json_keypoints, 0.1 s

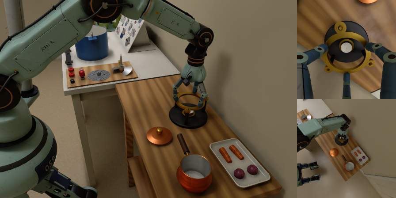R 538 259 96, 0 0 -100, -63 78 0, 95, tips 0 -54 147, 49 27 147, -48 29 147. Camera 438 -534 626, -7 82 -57, 100 9 1
{"arm": {"points": [538.0, 258.9, 216.4, 573.7, 213.9, 96.4, 501.7, 303.5, 96.5], "thumb": [0.0, -54.4, 146.7], "index": [49.5, 26.7, 147.2], "middle": [-48.0, 28.6, 146.7]}}

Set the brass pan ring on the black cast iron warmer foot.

{"arm": {"points": [537.8, 259.0, 216.4, 569.1, 219.6, 96.5, 506.2, 297.8, 96.4], "thumb": [0.0, -51.4, 147.2], "index": [39.0, 22.1, 146.6], "middle": [-38.0, 21.6, 146.2]}}
